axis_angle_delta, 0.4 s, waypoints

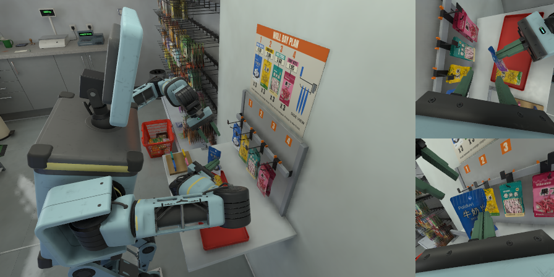R 451 52 1014, 87 50 1, 50 -86 -10, 1. L 455 124 1103, 43 -35 -83, -87 7 -49, 50. Base. Camera 207 -622 1674, 24 77 -59, 96 -29 0

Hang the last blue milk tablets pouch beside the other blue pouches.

right position: -0.1 0.1 0.0; rotation: 0.00 0.00 -1.00 5.4; gripper: 0.0
left position: -1.1 -0.5 0.0; rotation: 0.00 0.38 0.92 4.8
base: 0.0 0.0 0.0
